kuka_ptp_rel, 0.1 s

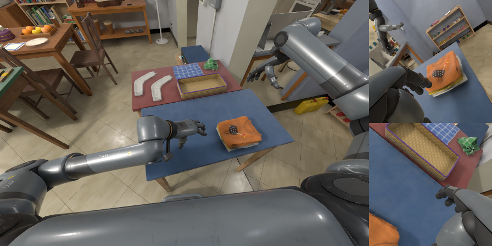R joints 42 74 -28 91 79 -91 12, 569 -428 266, -43 -7 -90, 89 13 -44, 96, tips 17 -37 106, 32 129 107, 6 131 107, -20 131 104. L joints 32 48 -65 140 30 -54 26, 366 -65 173, 8 -20 -98, -38 90 -21, 96, tips 17 13 122, 29 -106 123, 6 -107 124, -18 -107 121. Torso joints 684. Camera 122 -8 648, 57 -6 -82, -10 -99 0

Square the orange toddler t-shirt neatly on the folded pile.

R: PTP_REL {A1 2.20, A2 -1.72, A3 -1.12, A4 -2.62, A5 -0.86, A6 -0.72, A7 -0.73}
L: PTP_REL {A1 0.02, A2 -0.05, A3 -0.02, A4 -0.02, A5 -0.02, A6 -0.04, A7 0.02}
